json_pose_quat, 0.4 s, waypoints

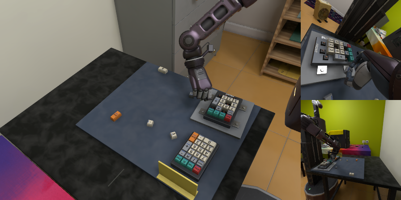R 353 -197 70, 1 0 -100, -81 59 0, 7, tips 14 25 91, 15 51 92, 5 37 57, -8 35 51, -18 34 47. Base. Camera 152 353 665, 43 -54 -72, -82 -56 -6
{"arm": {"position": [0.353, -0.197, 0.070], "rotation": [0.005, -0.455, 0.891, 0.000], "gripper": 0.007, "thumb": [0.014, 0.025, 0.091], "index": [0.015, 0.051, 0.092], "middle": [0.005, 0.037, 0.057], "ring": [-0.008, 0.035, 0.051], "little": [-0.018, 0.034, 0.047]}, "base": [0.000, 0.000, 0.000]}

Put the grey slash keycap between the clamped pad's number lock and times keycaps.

{"arm": {"position": [0.283, -0.190, 0.080], "rotation": [-0.001, -0.671, 0.741, 0.001], "gripper": 0.000, "thumb": [0.014, 0.027, 0.090], "index": [0.016, 0.048, 0.090], "middle": [0.005, 0.037, 0.058]}}
